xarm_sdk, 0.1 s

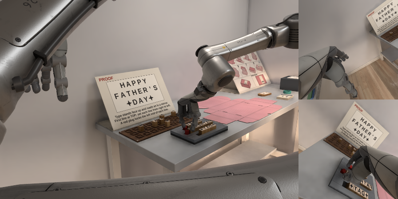R 647 -144 50, 3 0 -100, 99 -10 3, 13, tips 15 30 134, 17 71 135, 7 48 76, -11 43 69. L 585 336 280, 0 0 -100, -100 0 0, 104, tips 9 10 133, 25 -112 135, 6 -113 135, -11 -113 131. Base. Camera 142 495 364, 72 -65 -25, -68 -73 -5
right.set_servo_cartesian([646.7, -144.4, 49.6, 178.0, -0.1, 84.4])
right.set_gripper_position(106)
right.move_thumb(15.2, 30.4, 134.0)
right.move_index(16.9, 71.4, 135.1)
right.move_middle(6.7, 47.6, 76.3)
right.move_ring(-10.9, 43.3, 69.1)
left.set_servo_cartesian([584.7, 335.9, 280.0, 179.8, -0.1, -90.0])
left.set_gripper_position(850)
left.move_thumb(8.8, 9.9, 133.1)
left.move_index(24.9, -112.5, 134.8)
left.move_middle(6.5, -112.6, 135.3)
left.move_ring(-11.4, -113.3, 131.3)
base.move(0.0, 0.0, 0.0)

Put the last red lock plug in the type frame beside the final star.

right.set_servo_cartesian([659.6, -159.1, 63.9, 178.1, -0.1, 84.9])
right.set_gripper_position(81)
right.move_thumb(15.8, 32.4, 134.4)
right.move_index(16.5, 69.2, 135.2)
right.move_middle(6.7, 47.6, 77.9)
right.move_ring(-10.9, 43.4, 70.9)
left.set_servo_cartesian([584.5, 336.0, 280.0, 179.9, -0.1, -90.0])
